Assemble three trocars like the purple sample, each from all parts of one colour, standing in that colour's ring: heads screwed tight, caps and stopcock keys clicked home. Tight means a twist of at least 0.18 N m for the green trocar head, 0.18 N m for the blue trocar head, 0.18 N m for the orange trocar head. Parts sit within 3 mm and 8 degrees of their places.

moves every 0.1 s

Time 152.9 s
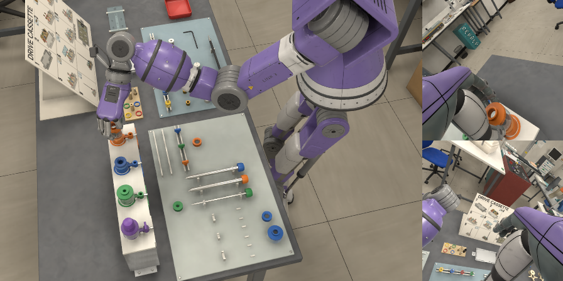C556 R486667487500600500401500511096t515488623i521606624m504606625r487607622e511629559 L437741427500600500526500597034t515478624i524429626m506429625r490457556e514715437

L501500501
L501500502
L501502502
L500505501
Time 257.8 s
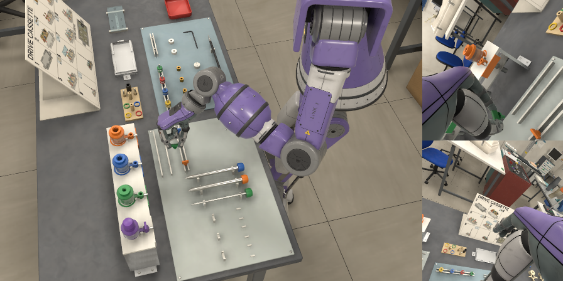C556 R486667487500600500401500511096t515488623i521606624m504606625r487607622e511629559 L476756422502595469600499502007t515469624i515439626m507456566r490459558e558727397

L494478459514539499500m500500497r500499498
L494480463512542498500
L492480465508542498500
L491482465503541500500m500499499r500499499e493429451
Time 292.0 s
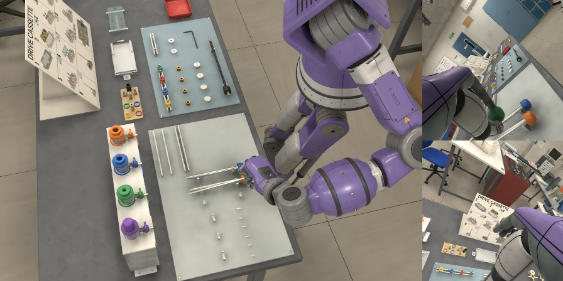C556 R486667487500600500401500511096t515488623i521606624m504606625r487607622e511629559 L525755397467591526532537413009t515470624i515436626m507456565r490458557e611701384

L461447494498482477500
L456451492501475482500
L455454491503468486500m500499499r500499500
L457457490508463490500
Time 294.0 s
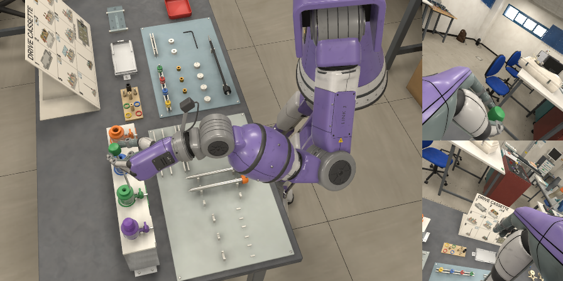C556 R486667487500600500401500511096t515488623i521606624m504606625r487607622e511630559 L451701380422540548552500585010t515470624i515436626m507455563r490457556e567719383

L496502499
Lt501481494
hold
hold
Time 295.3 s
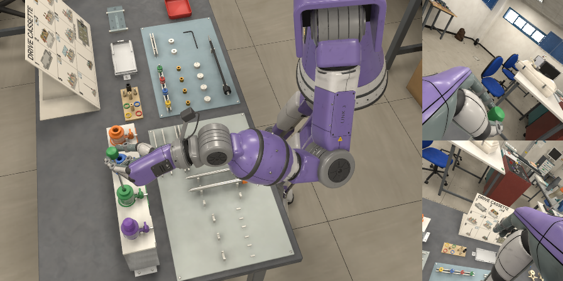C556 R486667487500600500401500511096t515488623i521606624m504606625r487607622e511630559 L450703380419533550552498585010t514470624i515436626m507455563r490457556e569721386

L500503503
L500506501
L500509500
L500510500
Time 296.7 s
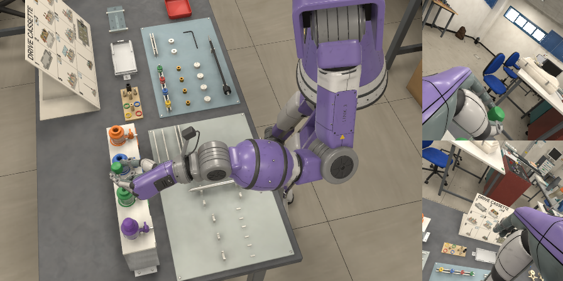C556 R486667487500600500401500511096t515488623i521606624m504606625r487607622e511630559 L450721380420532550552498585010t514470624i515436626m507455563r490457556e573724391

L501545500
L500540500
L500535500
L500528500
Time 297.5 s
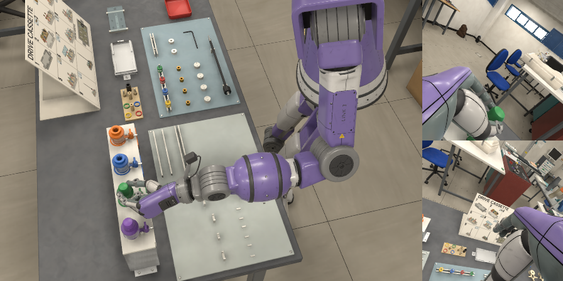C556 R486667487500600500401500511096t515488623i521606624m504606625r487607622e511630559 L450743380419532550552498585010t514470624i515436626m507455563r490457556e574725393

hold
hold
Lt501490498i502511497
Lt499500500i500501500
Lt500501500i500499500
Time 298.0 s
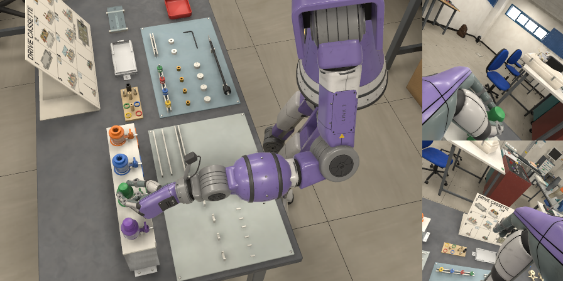C556 R486667487500600500401500511096t515488623i521606624m504606625r487607622e511630559 L450743380419533550552498585012t514472625i515435626m507455563r490457556e574725393

Lt500501500i500498500
Lt500502500i500498500
Lt500503500i500498500
Lt500506500i500494500m500501504r500502504
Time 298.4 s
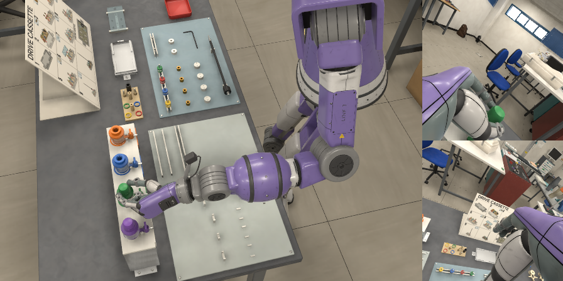C556 R486667487500600500401500511096t515488623i521606624m504606625r487607622e511630559 L450743380420533550552498585016t514474625i515432626m507455563r490457556e574725393

Lt500504500i500496500m500502507r500501505
Lm499501509r500501505
Lt501501500r500501505
Li500500499m500499504r500501504
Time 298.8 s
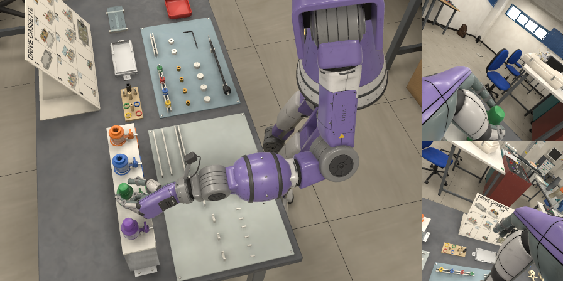C556 R486667487500600500401500511096t515488623i521606624m504606625r487607622e511630559 L450743380420533550552498585020t515478625i515428626m506457572r490459563e574725393

Lr500501503
L504493502m500500502r500501502
L511481505
L519477510494500495500
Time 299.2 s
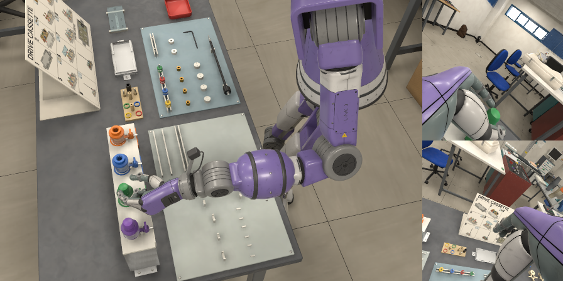C556 R486667487500600500401500511096t515488623i521606624m504606625r487607622e511630559 L453738381420533549552499586021t515478625i515428625m506457574r490460566e576725394

L526481514481498486500
L527489515471498477500e509506516
L524493514467500472500e499499498
L521495512467506468500e489490476
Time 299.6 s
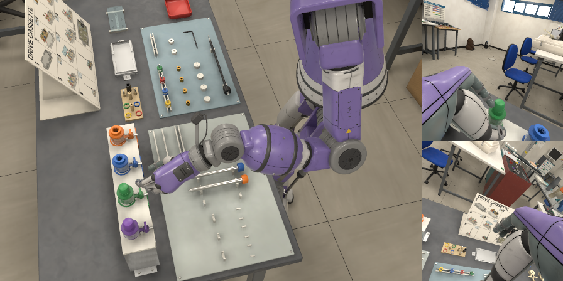C556 R486667487500600500401500511096t515488623i521606624m504606625r487607622e511630559 L464736387437573527553515583021t515478625i515428625m506457574r490460566e580727399

L521497512468511465500e478482461
L522501512473518464500e474474452
L523505512478525464500
L525506511484533468500
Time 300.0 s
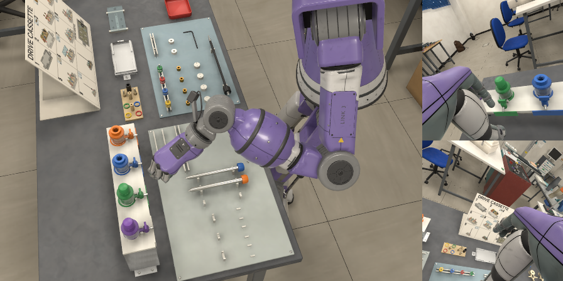C556 R486667487500600500401500511096t515488623i521606624m504606625r487607622e511630559 L475737391484599506580509559021t515478625i515428625m506457574r490460566e572718383

L527509510490540474500
L529511508495544483500
L529512508498548492500
L529512508501548501500
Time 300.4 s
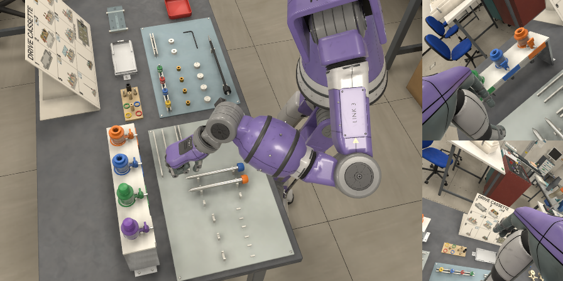C556 R486667487500600500401500511096t515488623i521606624m504606625r487607622e511630559 L487742394506600500600494501021t515478625i515428625m506457574r490460566e576704369

L528512507503548509500e543477494
L526511505503544514500e541477497
L522510503503539517500e533474495
L520508502503535518500e524479498
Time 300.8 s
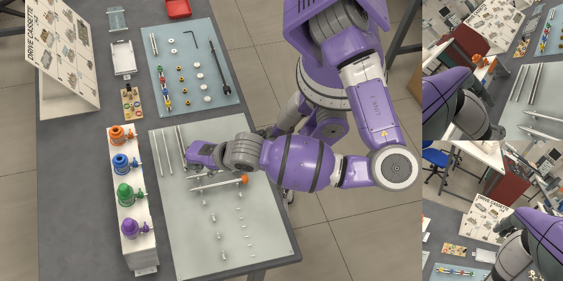C556 R486667487500600500401500511096t515488623i521606624m504606625r487607622e511629559 L496745397488599504583513445021t515478625i515428625m506457574r490460566e592694367

L519509500503532518500e521495506
L519510500503529519500e520520522
L520509501503529522500e517536534
L525512504504531525500e512535534
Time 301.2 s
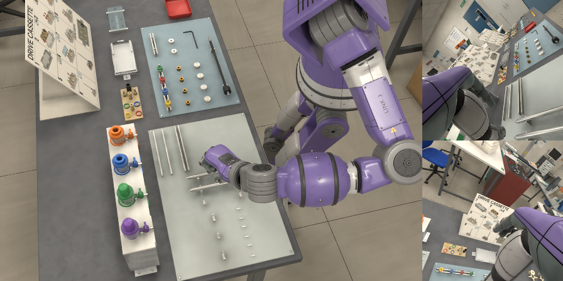C556 R486667487500600500401500511096t515488623i521606624m504606625r487607622e511629559 L504749398464592518546534418021t515478625i515428625m506457574r490460566e600700375

L532516506504529523500e511524528
L545522509502518514500e522510526
L554529513e534500529
L554538516e533499531
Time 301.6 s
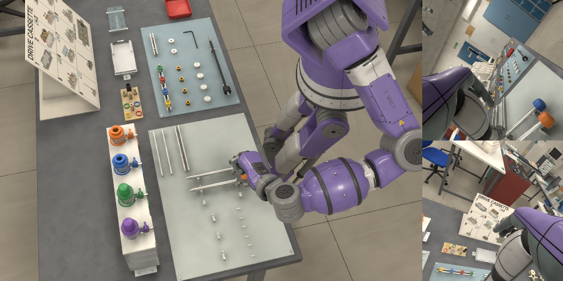C556 R486667487500600500401500511096t515488623i521606624m504606625r487607622e511630559 L522758402454584529521542412021t515478625i515428625m506457574r490460566e610705387

Re500500500 L540542516e519504526
L521542512
L503531508
L498518503
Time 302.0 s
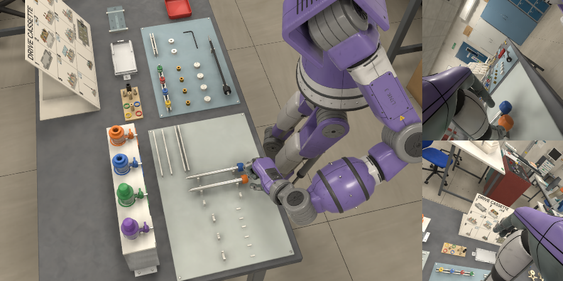C556 R486667487500600500401500511096t515488623i521606624m504606625r487607622e511630559 L529773407454584529521542412021t515478625i515428625m506457574r490460566e613709395

hold
hold
hold
hold
L496507502500499500500
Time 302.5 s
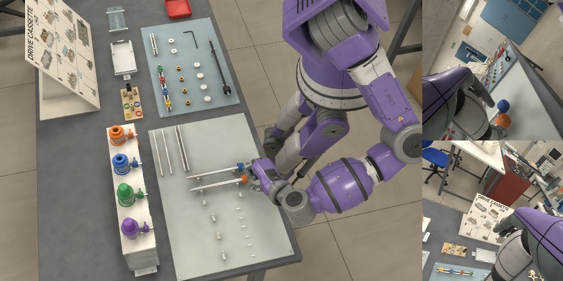C556 R486667487500600500401500511096t515488623i521606624m504606625r487607622e511630559 L529774407455584529521542412021t515478625i515428625m506457574r490460566e612709395

L492513504
L491516506500499500500
L492514505
L495509503
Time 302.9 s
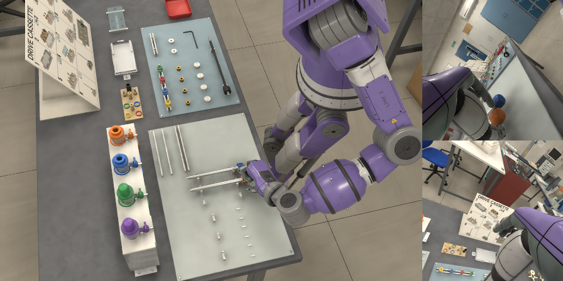C556 R486667487500600500401500511096t515488623i521606624m504606625r487607622e511630559 L526779409454584529522542412021t515478625i515428625m506457574r490460566e609713396

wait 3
L500500500
hold
hold
Lt500494500i500504500
hold
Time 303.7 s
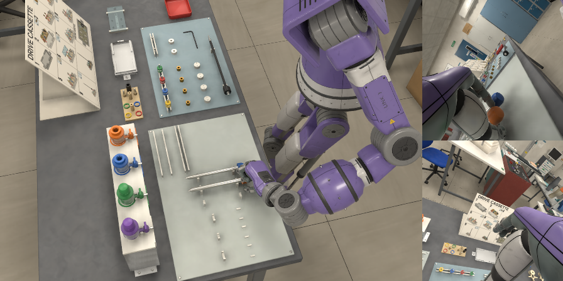C556 R486667487500600500401500511096t515488623i521606624m504606625r487607622e511630559 L526780409454584529522542412019t515477625i515429625m506457574r490460566e608714397

Lt500495500i500504500
Lt500495500i500504500
Lt500495500i500504500
Lt499500500i500504500
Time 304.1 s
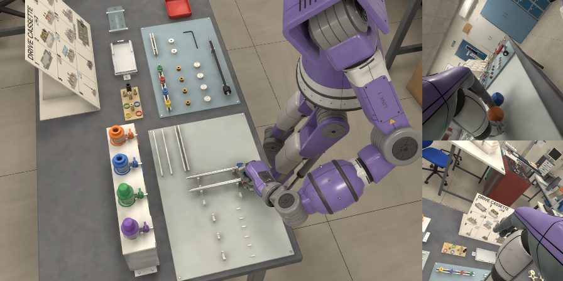C556 R486667487500600500401500511096t515488623i521606624m504606625r487607622e511630559 L526780409454584529523542412012t515472625i515433625m506457574r490460566e608714397

Lt500495498i501504499
Lt501487496i502511497m500500498r500499498
Lt502480493i503517494m500500497r500500497
Lt502480494i502518494m500500497r500500497
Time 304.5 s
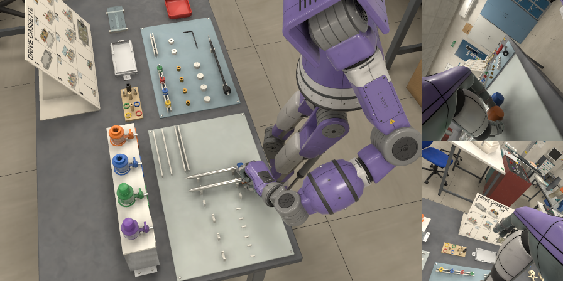C556 R486667487500600500401500511096t515488623i521606624m504606625r487607622e511630559 L526780409454584529523542412009t515470624i516435625m506457572r490460564e608714397

L500495500i502518494m500500497r500500497
L500486500m500500497r500500497
L500472500m500500497r500500497
L500457500m500500497r500499497
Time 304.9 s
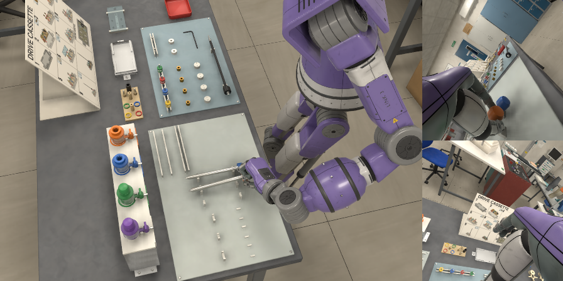C556 R486667487500600500401500511096t515488623i521606624m504606625r487607622e511630559 L526774409454584528523542412009t516470624i515435625m506457569r490460560e611711396

L495447500500497495500
L486440502500493486500m500500497r500499497e507471472
L475440505500488479500
L465446508500484477500
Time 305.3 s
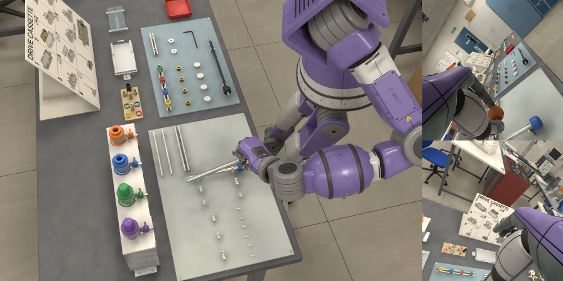C556 R486667487500600500401500511096t515488623i521606624m504606625r487607622e511630559 L521752410467591524537536414009t516470624i515435625m506457565r490458557e613700385

L457452510500481479500m500499498r500499499
L452455510501479483500
L451456509503477487500
L451457509507476490500
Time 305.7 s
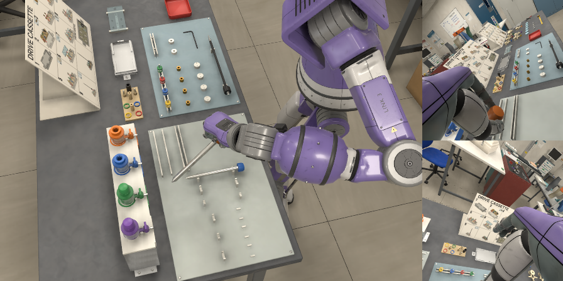C556 R486667487500600500401500511096t515488623i521606624m504606625r487607622e511630559 L503733413486597518567523429010t516470624i515435625m506456563r490457556e596694368

L451457508513475492500
L453459506519476493500
L452459505526477492500
L452460505532479490500
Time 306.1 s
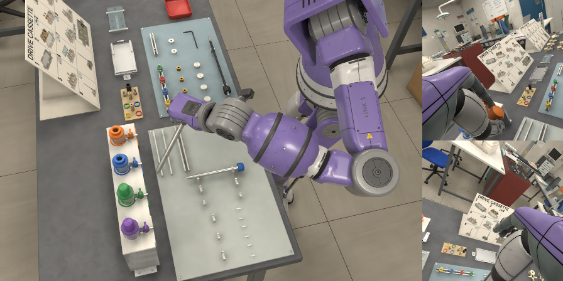C556 R486667487500600500401500511096t515488623i521606624m504606625r487607622e511630559 L484715417488592538588527462010t516470624i515435625m506456563r490457556e578693362

L452466504535483487500
L448471505538486483500
L449480506536491482500t500481493m500499499r500499500
L449489506532494481500
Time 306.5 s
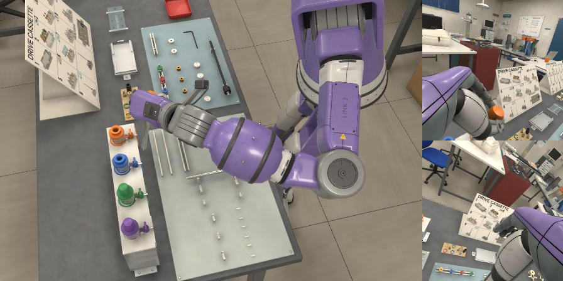C556 R486667487500600500401500511096t515488623i521606624m504606625r487607622e511630559 L464702420495565576598517492010t516470624i515435625m506455563r490457556e560691361

L450496506528496482500
L450500508519498488500
L453502511509499495500
L463503510
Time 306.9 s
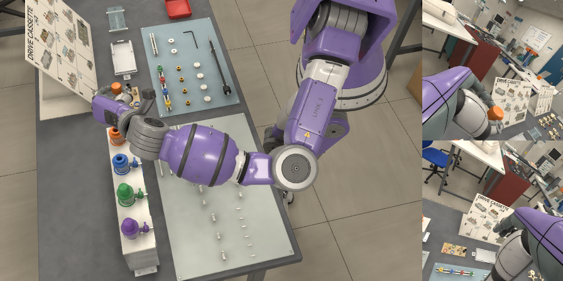C556 R486667487500600500401500511096t515488623i521606624m504606625r487607622e511630559 L444700423502541591600500497010t515470624i515435625m506455562r490457556e540696368

L475505508
L488505504500500500500
hold
hold
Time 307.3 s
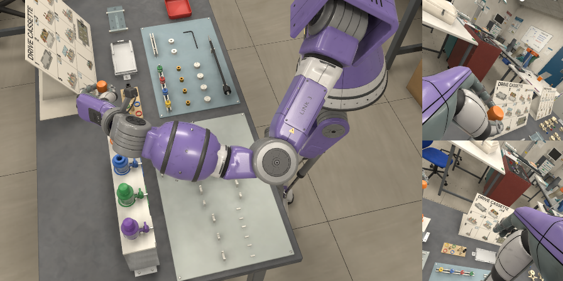C556 R486667487500600500401500511096t515488623i521606624m504606625r487607622e511630559 L437701425503540591600500497010t515470624i515435625m506455562r490457556e533698373

hold
hold
L501503500501499499500
L501506500502499498500
